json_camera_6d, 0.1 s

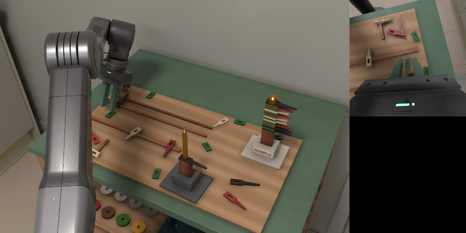R -209 -37 1240, -25 92 30, -79 -37 48, 28. Base. Camera 1655, -4 -75 -66
{"arm": {"position": [-0.209, -0.037, 1.240], "rotation": [-0.556, 0.123, -0.822, -0.794, -0.372, 0.481], "gripper": 0.028}, "base": [0.000, 0.000, 0.000]}

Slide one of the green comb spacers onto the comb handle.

{"arm": {"position": [-0.208, -0.037, 1.241], "rotation": [-0.556, 0.125, -0.821, -0.793, -0.375, 0.480], "gripper": 0.028}, "base": [0.000, 0.000, 0.000]}
